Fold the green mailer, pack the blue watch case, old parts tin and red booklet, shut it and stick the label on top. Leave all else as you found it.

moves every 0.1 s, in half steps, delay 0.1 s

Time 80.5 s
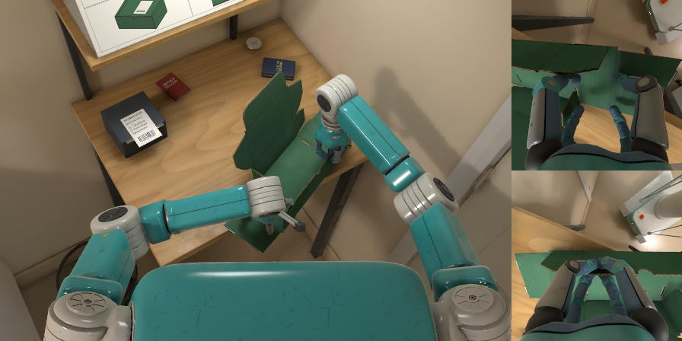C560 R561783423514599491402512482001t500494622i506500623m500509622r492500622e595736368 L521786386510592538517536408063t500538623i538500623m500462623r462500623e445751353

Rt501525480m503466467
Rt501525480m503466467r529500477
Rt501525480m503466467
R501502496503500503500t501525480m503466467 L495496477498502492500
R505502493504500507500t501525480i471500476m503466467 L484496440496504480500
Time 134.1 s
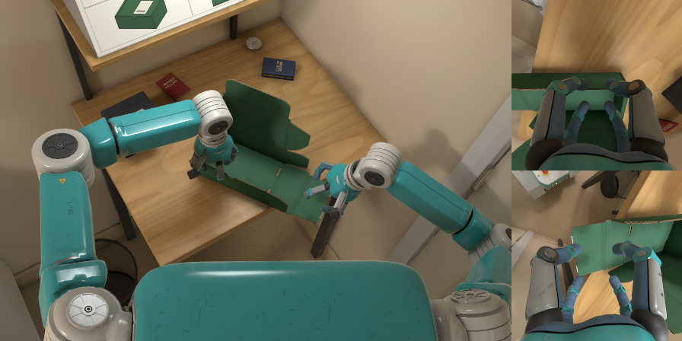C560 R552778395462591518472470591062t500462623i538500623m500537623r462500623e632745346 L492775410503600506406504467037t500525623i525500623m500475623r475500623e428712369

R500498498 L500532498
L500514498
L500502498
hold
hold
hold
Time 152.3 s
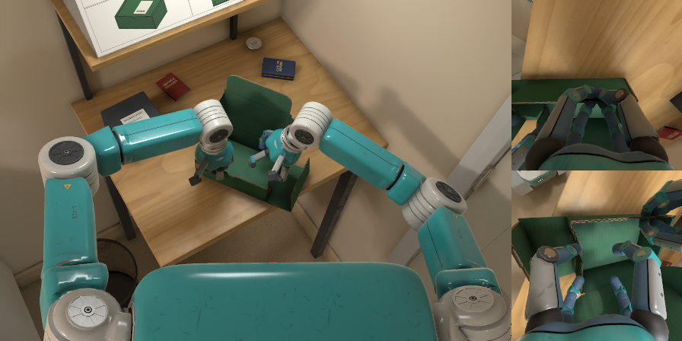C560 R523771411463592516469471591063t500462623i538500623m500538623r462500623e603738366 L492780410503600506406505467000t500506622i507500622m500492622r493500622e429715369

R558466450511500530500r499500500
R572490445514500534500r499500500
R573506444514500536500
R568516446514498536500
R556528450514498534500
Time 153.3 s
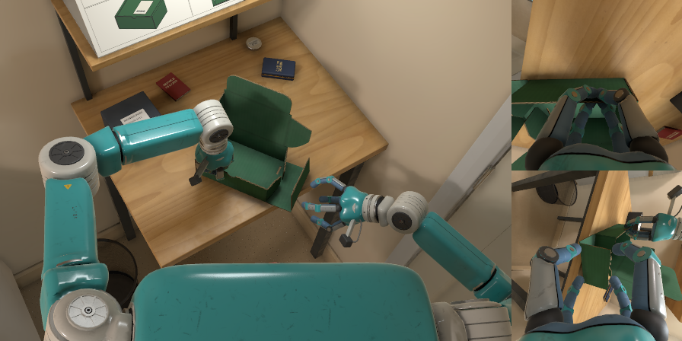C560 R548780387418545535499437578063t500462623i538500623m500538623r462500623e641757316 L492780410503600507406505467000t500506622i507500622m500492622r493500622e429715369

R486568501516500533500e461546454
R486562503515500529500e432562446
R490534502508502519500
L499522496
R498500502
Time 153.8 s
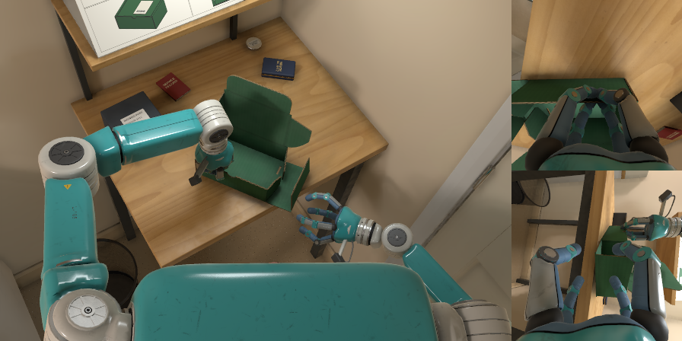C560 R545791387411524539514432572063t500462623i538500623m500538623r462500623e631767306 L492780410503600507406505467000t500506622i507500622m500492622r493500622e429715369

L499524496
R498500500502498502500
R487506499507500513500
R480512501509502523500
R474508504508502519500
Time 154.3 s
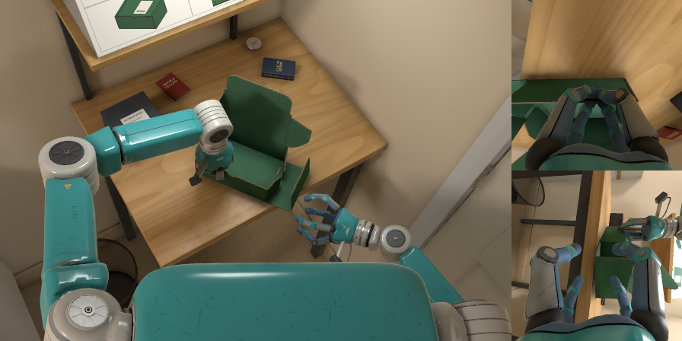C560 R543793387409514540520430569063t500462623i538500623m500538623r462500623e624771303 L492780410503600507406505467000t500506622i507500622m500492622r493500622e429715369

R476502510
R476500512500500502500
R476500512
R476500514
R476496514
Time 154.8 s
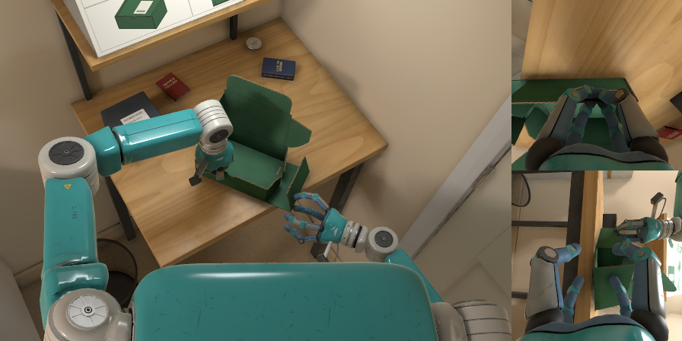C560 R536793390409510541522430567063t500462623i538500623m500538623r462500623e618773305 L492780410503600507406505467000t500506622i507500622m500492622r493500622e429715369

R482490510
R491482506
R497474503
R499470504500500498500
R497466507497496497500
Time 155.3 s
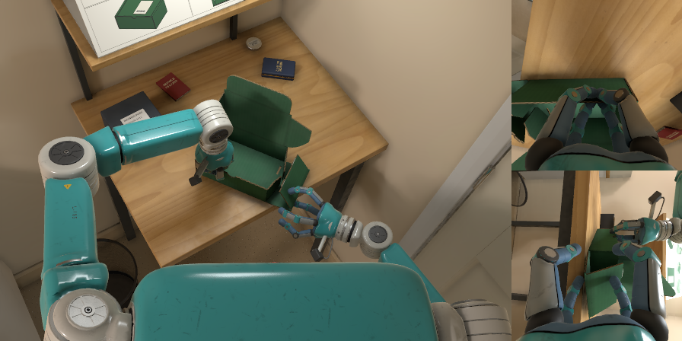C560 R534788391409511541522430568063t500462623i538500623m500538623r461500623e619772308 L492780410503600507406505467000t500506622i507500622m500492622r493500622e429715369

R497464513497492495500r501500500e534476543
R499466525498488492500e532472558
R502470534498486490500e520472563
R501476541496490491500r504500499
R500482543496496493500r504500499
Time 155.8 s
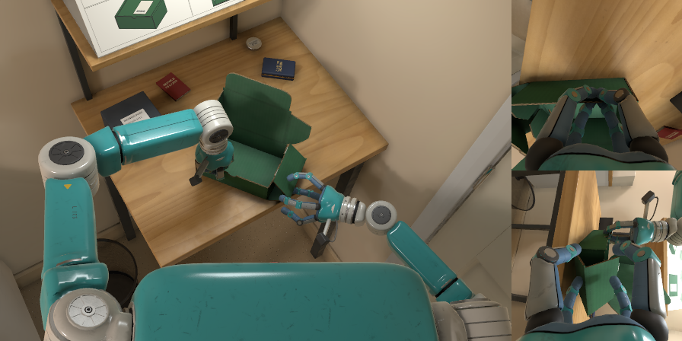C560 R534780397407519531510431572063t500462623i538500623m500538623r460500623e626766322 L492781410503600507406506466001t500507622i507500622m500492622r493500622e429715369

R498486544498502492500r504500500
R493488543498508492500
R485492542497512488500
R477494536494512485500r502500500
R476494528491508479500
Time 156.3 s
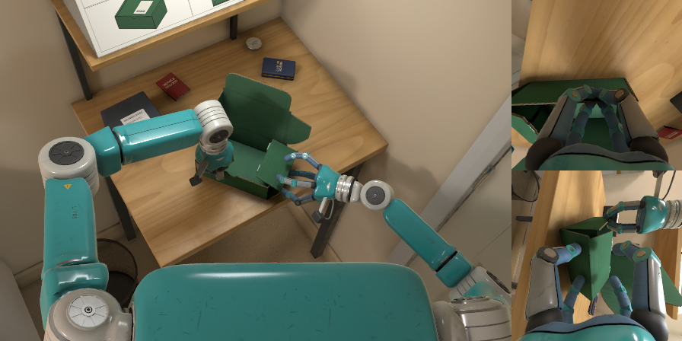C560 R531778408412529537509432573063t500462623i538500623m500538623r464500623e626760333 L492781410503600507406506466001t500506622i507500622m500492622r493500622e429715369

R479496523490504476500
R487498515492504483500r499500500
R495498505497502495500r499500501
Rr498500500
Rr498500500
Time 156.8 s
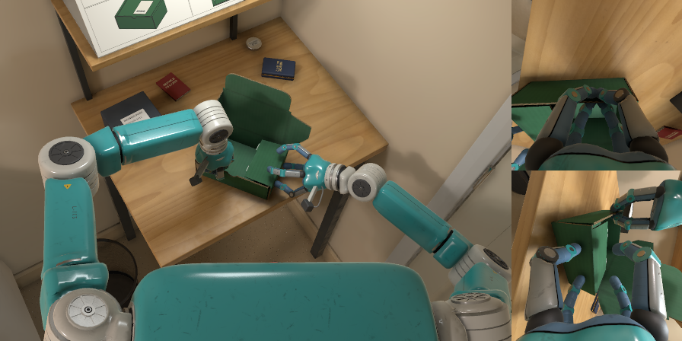C560 R529778411417541537503435576063t500462623i538500623m500538623r463500623e625756340 L492781410503600507406506466001t500506622i507500622m500492622r493500622e429715369

hold
R495500505496498493500
R492500508491496479500
R491502512487496470500t500501500
R491502514484496467500
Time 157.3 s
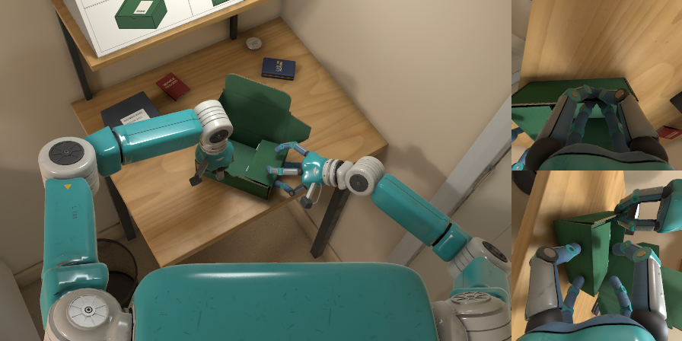C560 R527778412422553533493440580063t500462623i538500623m500538623r462500623e623752346 L492781410503600507406506466001t500506622i507500622m500492622r493500622e429715369

R491500512484496467500
R492498510486498466500
R492496508486498466500
R492494508486498466500
R491492506486500466500
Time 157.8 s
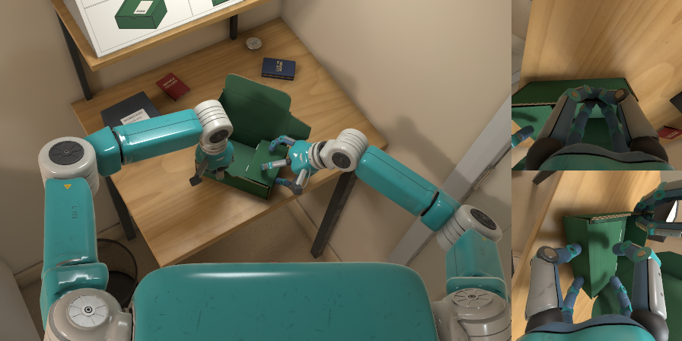C560 R526779413442578523475456586063t500462623i538500623m500538623r461500623e615743359 L492781410503600507406506466001t500506622i507500622m500492622r493500622e429715369

R493492506486500466500
R491490506486500466500
R491492504486500466500r502500500
R491492504486500466500
R493492504486500466500r502500501
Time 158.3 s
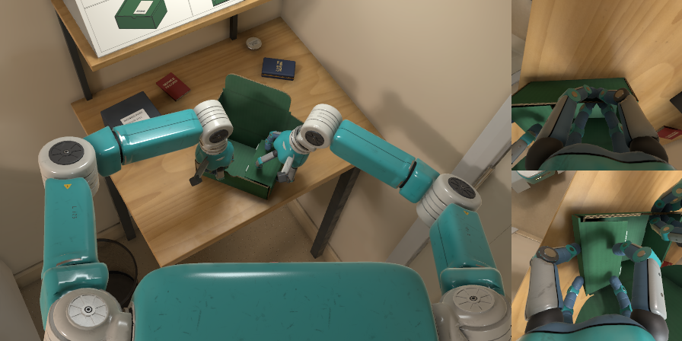C560 R525777414469594512464477590063t500462623i538500623m500538623r462500623e602732369 L492781410503600507406506466001t500506622i507500622m500492622r493500622e429715369

R495494503490500474500
R497496503
Rr502500500
hold
Rt500501500i499500500m500499500r503500499
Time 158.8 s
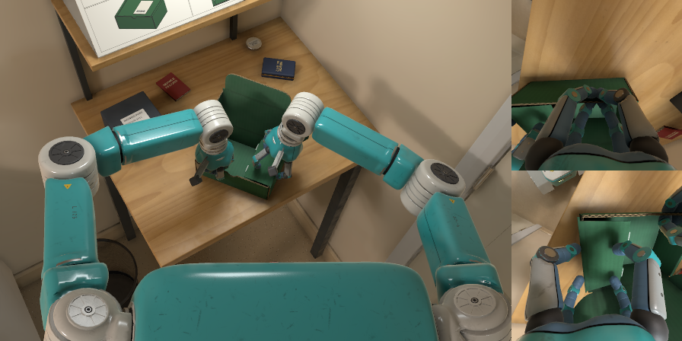C560 R524777414480598507462485591063t500462623i538500623m500538623r462500624e596728372 L492781410503600507406506466001t500506622i507500622m500492622r493500622e429715369

R500504500t500505500i495500500m500495500r502500499
R502512500
R504520499t500499500i495500500m500495500
R504524499t500498500i495500500m500495500
R504524499i495500500m500495500
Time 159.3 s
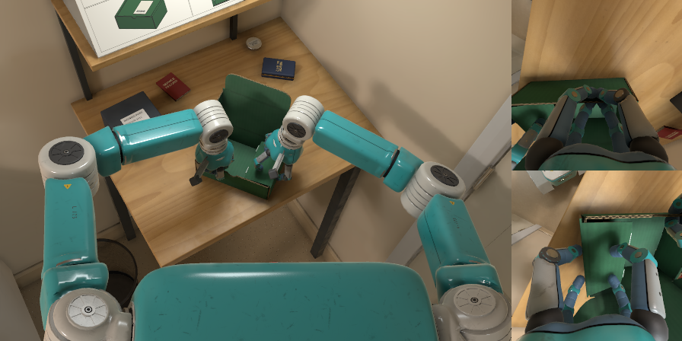C560 R525780414480598508462485591057t500463623i532500623m500533623r464500623e597730371 L492781410503600507406506466001t500506622i507500622m500492622r493500622e429715369

R504524499i495500500m500495500
R506524499i495500500m500495500
R506522499t500501500i499500500m500499500
R506518501t500507498i492500497m500492497r510500498
R506514501
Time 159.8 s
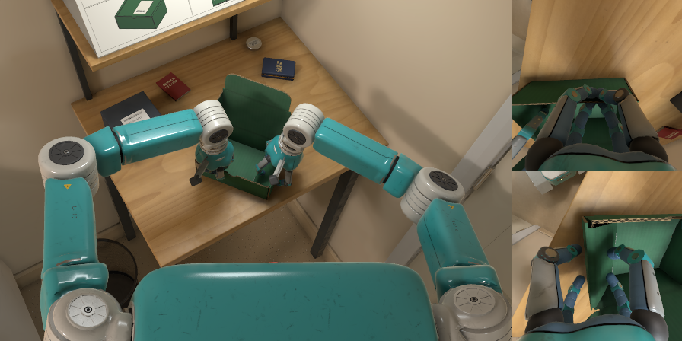C560 R525785413480598508462485591051t500465623i529500623m500529623r466500623e597733370 L492781410504600507406506466001t500506622i507500622m500492622r493500622e429715369

R506510499t500505499m500493498
R508506498i494500499m500494499
R508500500t500504500i491500498m500491498r505500499
R506498501t500506499i490500497m500490497r507500498
R504494501t500507499i488500497m500489497r508500498
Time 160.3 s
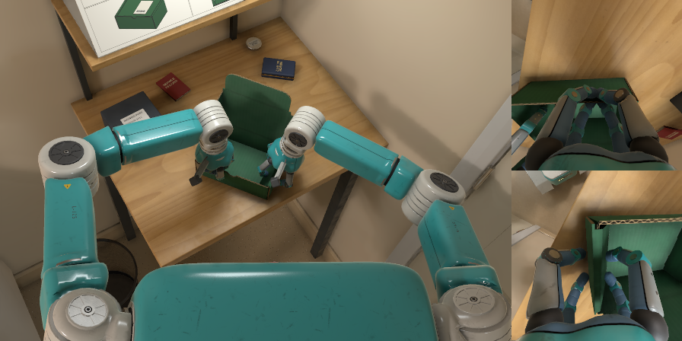C560 R526786413480598508462485591037t500473621i523500621m500523621r476500621e598733369 L492781410504600507406506466001t500506622i507500622m500492622r493500622e429715369

R506492499t500507498i488500496m500488496r508500498
R508490498t500506499i487500496m500488496r509500498
R508490500t500506499i487500495m500487495r510500497
R506490501t500505498i486500493m500486494r512500495
R505488503t500505498i484500492m500485493r513500494
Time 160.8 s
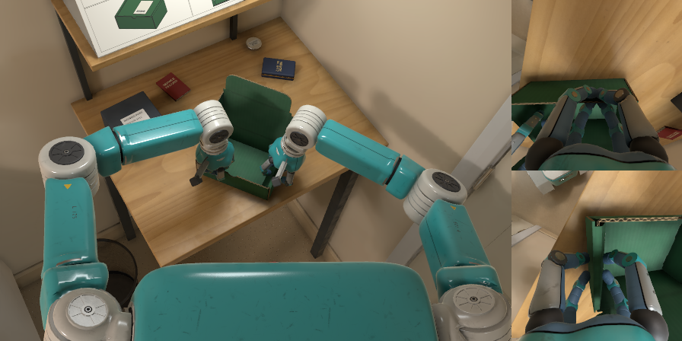C560 R527785413480598507462485591026t500479621i519500622m500519621r479500621e599733369 L492781410504600507406506466001t500507622i507500622m500492622r493500622e429715369

R505488503t500506497i483500491m500484492r515500493
Rt500507497i483500491m500483491r516500492
Rt500508496i482500490m500482490
Rt500508496i481500489m500481489r518500491
Rt500509495i480500488m500480488r519500490
Rt500510495i479500487m500479487r520500489
Ri478500487m500478487r521500489
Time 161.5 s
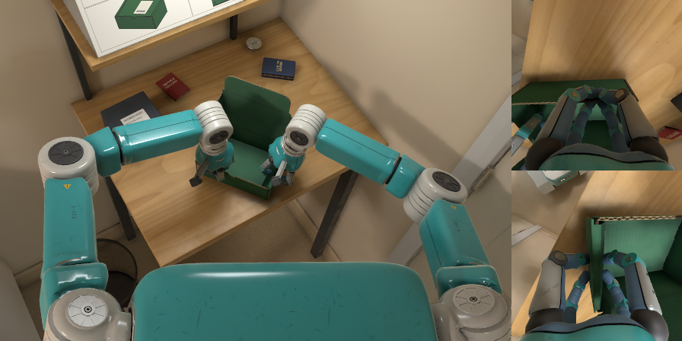C560 R527784413480598507462485591025t500480620i518500621m500519621r479500621e599733370 L492781410504600507406506466001t500507622i507500622m500492622r493500622e429715369

R507492503503500503500t500511495i477500486m500476486r522500488
R507494503505500511500t500512494i476500485m500475485r523500487
R509496502508500517500t500512493i475500484m500474484r524500486
R507496503508500517500t500513493i474500483m500474483r525500485e536510488
R506496501508500519500i473500481m500473481r526500484
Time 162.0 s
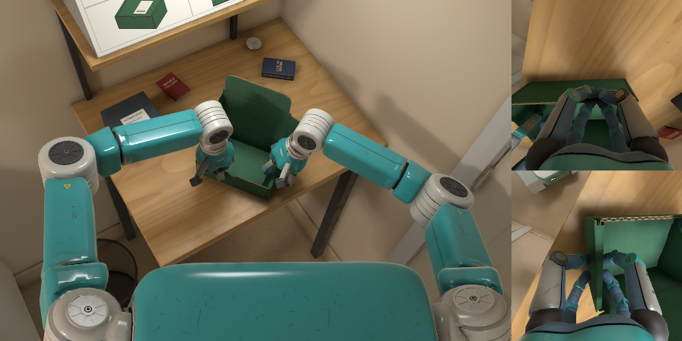C560 R527785413470595512464478591024t500481620i518500622m500518622r479500621e604735367 L493781410504600507406506466001t500507622i507500622m500492622r493500622e429715369

R506494501508500519500t500514492i472500480m500472480r527500483
R506494501508500519500r527500484
R506496501509500521500
R506496501509498523500t500513493
R506494501509498523500
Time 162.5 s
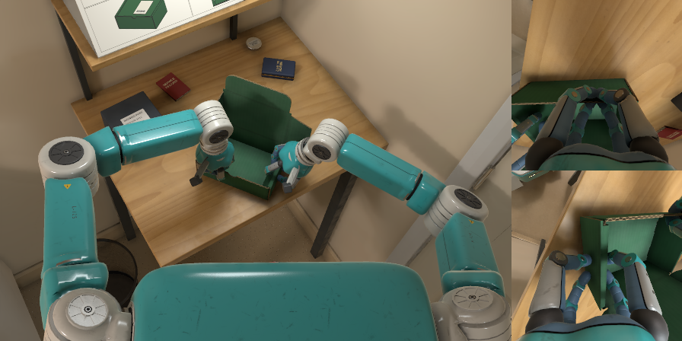C560 R527785413456588518469466589024t500482619i519500622m500519623r478500620e611740363 L493781410504600507406506466001t500507622i507500622m500492622r493500622e429715369

R504494501506500517500
hold
hold
R504494501500498500500t500509496i477500486m500477486r519500491
R505494503498498492500t500503499i493500497m500493497r506500498
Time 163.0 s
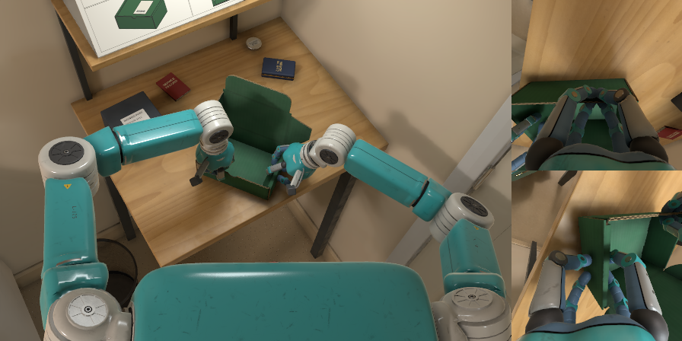C560 R528785412453586519470464588024t500482619i519500623m500519623r478500620e613741361 L493781410504600507406506466001t500507622i507500622m500492622r493500622e429715369

R503496503495500487500t500499500i501500500m500501500r499500500
R499500504494500481500t500497500i502500500m500502500r498500500
R497506507490500476500t500496500i504500499m500504499r496500500
R493510506487500472500i504500500m500504500
R491510504489500472500i503500500r499500500
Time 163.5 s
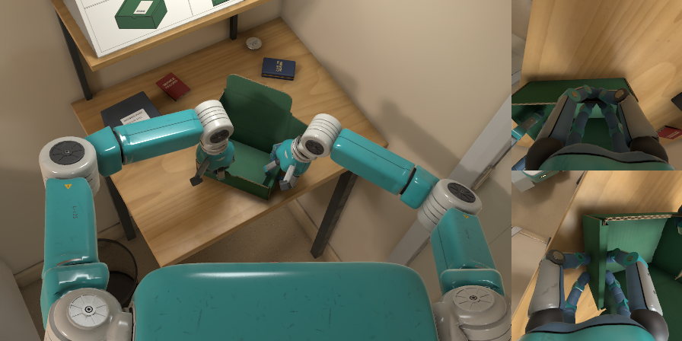C560 R527786413471595511464478591032t500478619i523500623m500523623r476500620e603735367 L493781410504600507406506466001t500506622i507500622m500492622r493500622e430715369

R491508504490500474500t500501500i502500500m500502500
R493506504491500477500i501500500
R495504503494500483500
R494502501496500491500
Rt500502500
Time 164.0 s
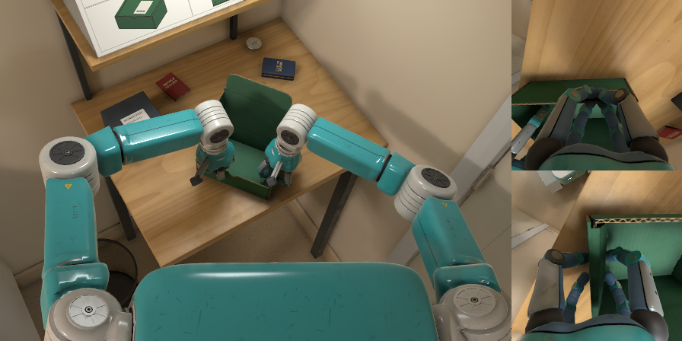C560 R526788413489599505461492592034t500478619i525500623m500525623r475500620e592731371 L493781410504600507406506466001t500506622i507500622m500492622r493500622e430715369

R496500501500500500500
L495524495
hold
Rt500493503i501500500m500496500r498500503
Rr499500503
Rt500494503m500496500
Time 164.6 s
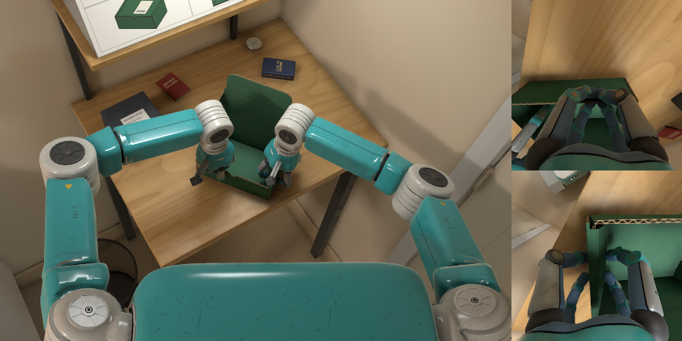C560 R526788413489599504461492592037t500473622i525500623m500523623r474500622e592731371 L493781410504600507406506467001t500506622i507500622m500492622r493500622e430715369

R498498502m500495500r503500501
Rt500503499i494500498m500493497r506500498
Rt500515494i478500490m500479489r521500490
Rt500524488i467500480m500467477r534500479
Rt500524487i468500478m500464473r537500475
R500498500
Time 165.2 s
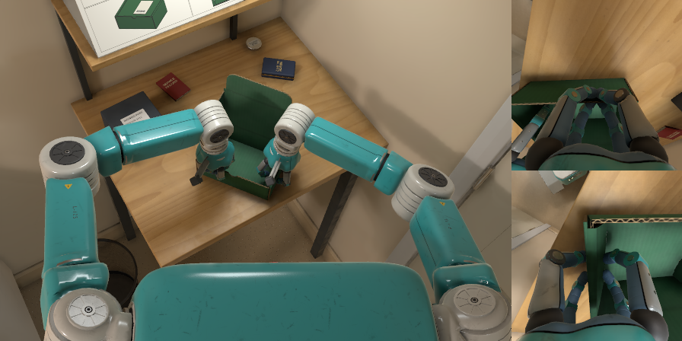C560 R526788414489599505461491592029t500477621i519500620m500519622r476500622e592731371 L493781410504600507406506467001t500506622i507500622m500492622r493500622e430715369

R500498500i474500481m500470477r535500476
Rt500518490i481500488m500478485r531500479
R500496500500498502500i480500486m500476483
R500496500501498506500
R502498500505498511500i479500483m500476480r531500477
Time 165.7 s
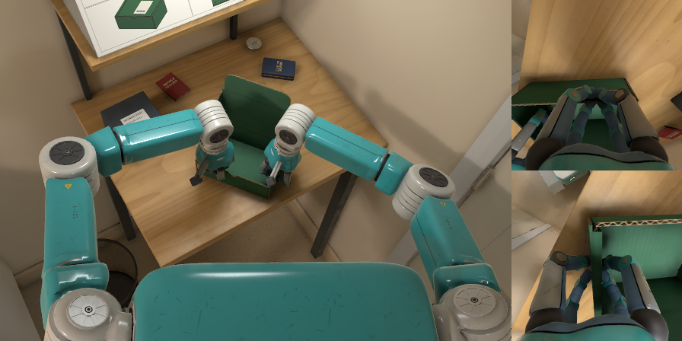C560 R527788413489599505462491592011t500483619i508500617m500508618r483500621e593732371 L493781410504600507406506466001t500507622i507500622m500492622r493500622e429715369

R504498499507500515500
R505498497508500519500
R505498497507498521500
R508500498507498523500i477500481m500474478
R508500498510498524500
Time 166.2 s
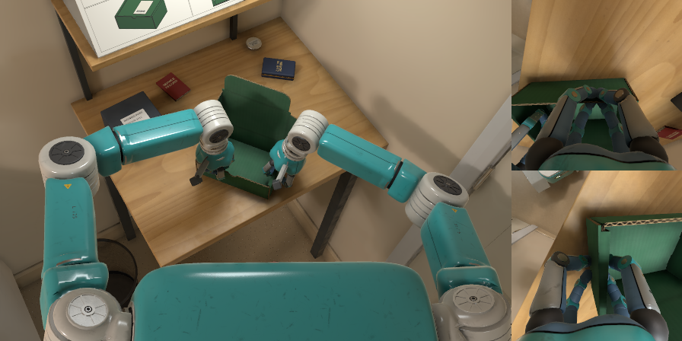C560 R527788413474596511464480591012t500484619i509500618m500509619r482500621e603736367 L493781410504600507406506466001t500507622i507500622m500492622r493500622e429715369

R509500496510498524500
R509500496510498524500t500516490i475500479m500472475r531500478
R510500498509498523500i474500477m500471474
R510500498509498521500
Rt500516491i473501475m500470472r531501479
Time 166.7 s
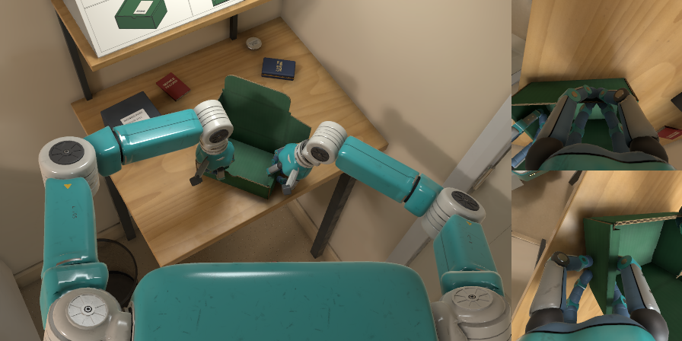C560 R528788413457589518468467589014t500484619i511500620m500511621r482500620e611741362 L493781410504600507406506466001t500507622i507500622m500492622r493500622e430715369

hold
R506500501504500507500t500515491i472501474m501470471r531501480
Rt500515492i472501474m501470471r531501481
Ri472501474m501469471r531502481
R506500501501498506500t500513493i474502475m501471473r529502483
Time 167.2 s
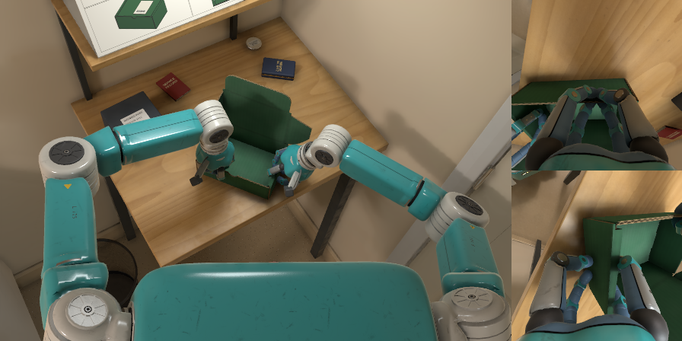C560 R528788413456588519469466589014t500484619i511500620m500511621r482500620e611741362 L493781410504600507406506467001t500507622i507500622m500492622r493500622e430715369

R506500501500498502500t500510496i476502479m501474477r525502487
R504502501499500496500t500508497i478502481m501476479r522502490
R504502501496500491500t500506498i480502483m501477481r520503492
R504502501495498489500t500505498i481503484m502478482r518503492
R504504501495498487500t500504499i482503485m502479483r517503493
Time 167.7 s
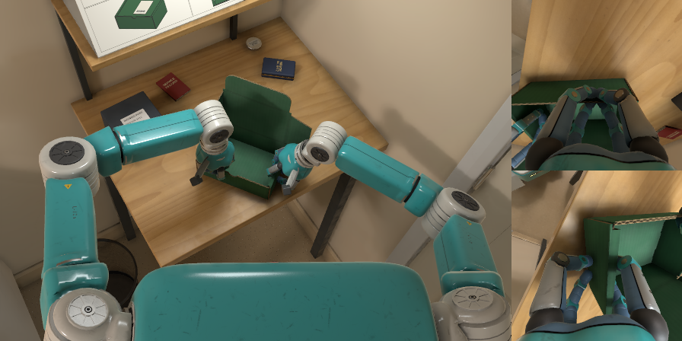C560 R528788413463592515467472590014t500484619i511500620m500511621r482500620e607739364 L493781411504600507406506467001t500507622i507500622m500492622r493500622e430715369

R504504501495498487500i483503486m502480484r516503494
R504504501494498485500t500503499i484503487m502481485r515504494
R504506501494498485500i484503487m502482485r515504494 L494524493
R504506501494500485500t500502499i485503488m502482486r514504494
R504506501494500485500i485503488m502483486r514504494e478484513
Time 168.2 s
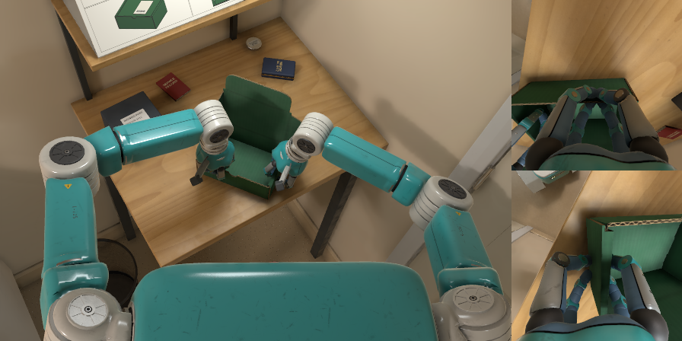C560 R527788413476597510463482591013t500484620i510500618m500510619r482500621e600735368 L493781411504600507406506467001t500506622i507500622m500492622r493500622e430715369

R504508501494498483500i486503489m502483487r513504495
R504508499494498485500i486503489m502483487r513504495
R506506499496498491500i487503490m502483488r512504495
Ri487503490m502483487r512504495
Ri487503490m502483487r512504495
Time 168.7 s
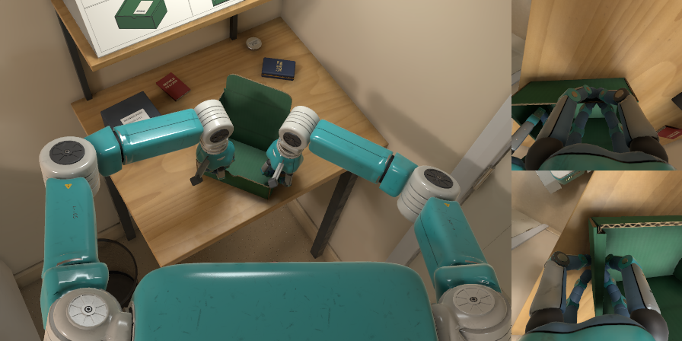C560 R527788413487599505461490592012t500483620i509500617m500509618r482500621e595732370 L493781411504600507406506467001t500506622i507500622m500492622r493500622e430715369

Ri487503490m502483487r512504495
R506506499t500501500i488503491m502485489r511504496
R506510499t500500501i489503493m502486491r509504498
R506514499t500499501i491503494m502488492r508504498
R506516499t500499501i492503495m502489493r507503498
R506520499i493503495m502490493r507503497
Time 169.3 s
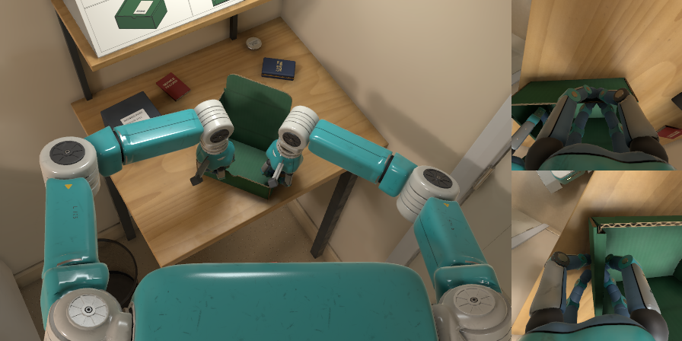C560 R527789413487599506461490592013t500482621i509500617m500509618r482500621e595732370 L493781411504600507406506467001t500506622i507500622m500492622r493500622e430715369

Rt500499500i494503496m502490494r506503498 L494526493
Ri494503497m502491494r506503498
Ri494503497m502491495r506503498
Ri494502497m502491495r506503498
Ri496502498m501494497r504502499
R508514498i499501499m500498499r502501500
R508510498t500499500i501500500m500501500r499500500
R508508498t500498500i502500500m500502500r498500500
R508506498t500496500i503500501m500503500r496500500
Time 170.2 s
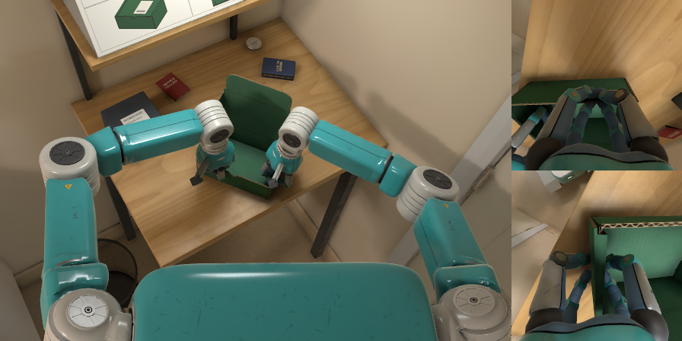C560 R527789413487599506461490591017t500480621i511500616m500510618r481500621e595732370 L493781411504600507406506467001t500506622i507500622m500492622r493500622e430715369

R508502498t500495501i504500501m500504501r495500501
R508496498t500486502i520500505m500521504r486500502
R508488498t500486502i528500506m500529505r485500502
R506476499i527500504m500528503 L494526493
R504456499i512500502m500512501r493500500
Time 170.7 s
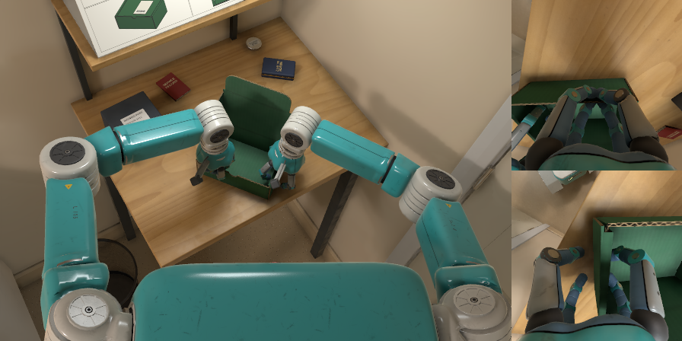C560 R529787412487599505461490592058t500465623i535500622m500536623r466500623e596731371 L493781411504600507406506467001t500507622i507500622m500492622r493500622e430715369

R506440501t500498501m500502501
R510434498t500498500i498500500r498500500
R516436496500500502500t500499500m500498500
R534456494505500513500i499500500m500499500
R554476492510500526500
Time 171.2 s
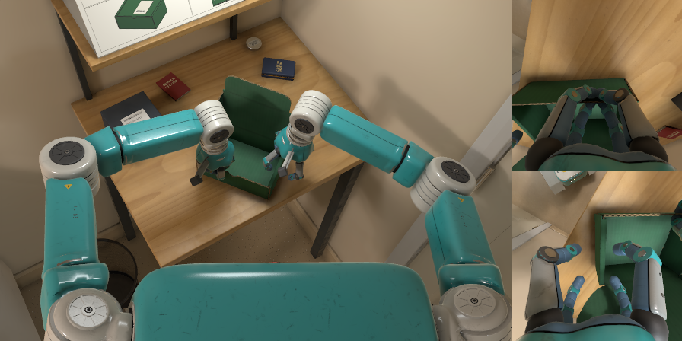C560 R533771411483598507462487591062t500462623i538500623m500538623r463500623e604727371 L493781411504600507406506467001t500507622i507500622m500492622r493500622e430715369

R565494489511500532500
R566500491514500534500
R564502492514500534500
R562502492513500532500e589522431
R538502495507500521500e553510455
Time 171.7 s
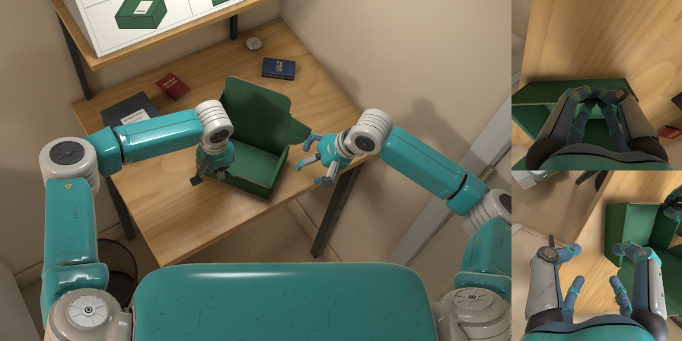C560 R551771409453586520470463588062t500462623i538500623m500538623r463500623e631734356 L493781411504600507406506466001t500507622i507500622m500492622r493500622e430715369

R512500499502500508500
hold
hold
R506504525498500498500
R509506549497498497500
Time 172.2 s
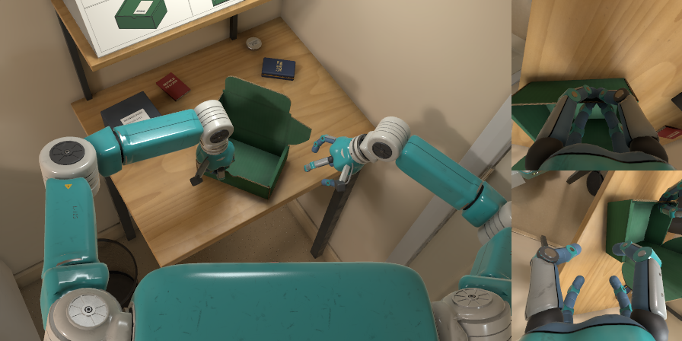C560 R552771411452585520470463588062t500462623i538500623m500538623r463500623e633734354 L493781410504600507406506466001t500507622i507500622m500492622r493500622e430715369

R496506554
R479504544
R465502518500500498500
R459500493 L494524493
R462500468
